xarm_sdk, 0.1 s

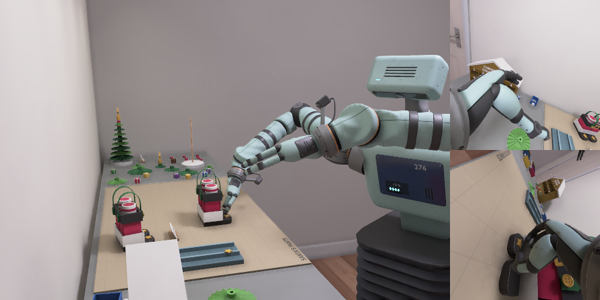R 360 -515 35, 34 -19 -92, 75 64 15, 16, tips 14 19 91, 14 60 92, 5 36 62. L 670 -61 330, 8 -89 -46, -99 -10 2, 81, tips 13 20 98, 18 -99 98, 3 -99 100. Base. Camera 1331 544 539, -66 -72 -20, -73 68 -3
right.set_servo_cartesian([359.7, -514.8, 35.0, 170.9, 21.2, 127.1])
right.set_gripper_position(172)
right.move_thumb(14.2, 19.1, 90.5)
right.move_index(14.1, 59.7, 92.1)
right.move_middle(5.4, 36.3, 62.3)
left.set_servo_cartesian([670.4, -61.1, 329.6, 177.6, -62.7, -81.9])
left.set_gripper_position(850)
left.move_thumb(12.7, 19.8, 97.9)
left.move_index(18.2, -98.6, 98.3)
left.move_middle(3.2, -98.9, 99.8)
base.move(0.0, 0.0, 0.0)

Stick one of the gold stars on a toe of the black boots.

right.set_servo_cartesian([356.6, -520.1, 34.5, 171.0, 21.2, 127.1])
right.set_gripper_position(174)
right.move_thumb(14.2, 19.0, 90.5)
right.move_index(14.0, 59.7, 92.0)
right.move_middle(5.4, 36.3, 62.7)
left.set_servo_cartesian([670.6, -61.3, 329.3, 177.6, -62.7, -82.0])
left.move_thumb(12.6, 20.7, 98.4)
left.move_middle(3.3, -98.8, 99.2)
